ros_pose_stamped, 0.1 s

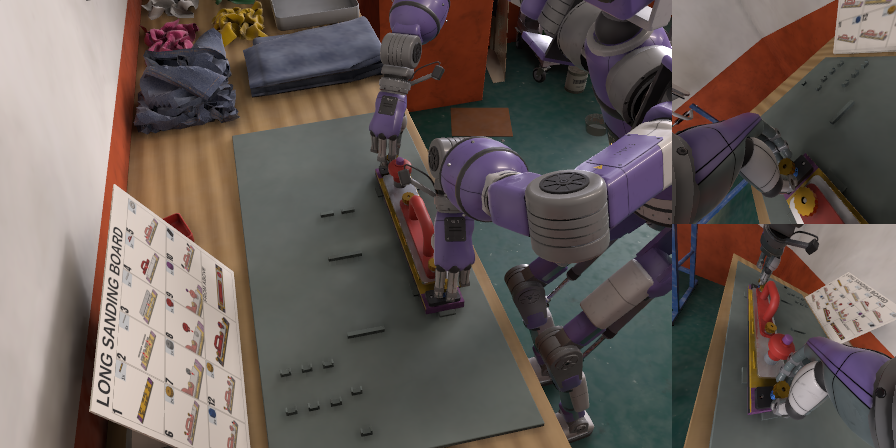R 426 -187 64, 0 0 -100, 55 84 0, 23, tips 15 27 125, 23 65 125, 6 64 126, -10 40 66. L 430 180 65, 0 0 -100, -23 -97 0, 24, tips 15 -27 124, 24 -65 125, 6 -65 125, -10 -41 66. Base. Camera 695 855 915, -9 -71 -70, -98 19 -7
right_pose: {position: {x: 0.4259, y: -0.1866, z: 0.0637}, orientation: {x: -0.285, y: -0.959, z: -0.002, w: 0.001}}
right_gripper: {position: 0.0229}
right_thumb: {thumb_x: 0.0149, thumb_y: 0.0269, thumb_z: 0.1248}
right_index: {index_x: 0.0235, index_y: 0.0652, index_z: 0.1254}
right_middle: {middle_x: 0.0063, middle_y: 0.0644, middle_z: 0.1258}
right_ring: {ring_x: -0.0100, ring_y: 0.0403, ring_z: 0.0660}
left_pose: {position: {x: 0.4305, y: 0.1804, z: 0.0647}, orientation: {x: 0.993, y: -0.115, z: 0.001, w: 0.001}}
left_gripper: {position: 0.0235}
left_thumb: {thumb_x: 0.0153, thumb_y: -0.0267, thumb_z: 0.1241}
left_index: {index_x: 0.0242, index_y: -0.0652, index_z: 0.1252}
left_middle: {middle_x: 0.0065, middle_y: -0.0652, middle_z: 0.1254}
left_ring: {ring_x: -0.0095, ring_y: -0.0407, ring_z: 0.0659}
base: {forward: 0.0000, left: 0.0000, turn_left: 0.000}

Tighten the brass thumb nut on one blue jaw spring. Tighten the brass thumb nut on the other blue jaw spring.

right_pose: {position: {x: 0.4259, y: -0.1866, z: 0.0637}, orientation: {x: -0.293, y: -0.956, z: -0.002, w: 0.001}}
right_gripper: {position: 0.0050}
right_thumb: {thumb_x: 0.0149, thumb_y: 0.0321, thumb_z: 0.1248}
right_index: {index_x: 0.0235, index_y: 0.0611, index_z: 0.1253}
right_middle: {middle_x: 0.0063, middle_y: 0.0634, middle_z: 0.1258}
right_ring: {ring_x: -0.0099, ring_y: 0.0403, ring_z: 0.0656}
left_pose: {position: {x: 0.4305, y: 0.1804, z: 0.0646}, orientation: {x: 0.992, y: -0.123, z: 0.001, w: 0.001}}
left_gripper: {position: 0.0186}
left_thumb: {thumb_x: 0.0153, thumb_y: -0.0257, thumb_z: 0.1241}
left_index: {index_x: 0.0242, index_y: -0.0602, index_z: 0.1252}
left_middle: {middle_x: 0.0065, middle_y: -0.0602, middle_z: 0.1254}
left_ring: {ring_x: -0.0095, ring_y: -0.0407, ring_z: 0.0660}
base: {forward: 0.0001, left: -0.0001, turn_left: 0.000}
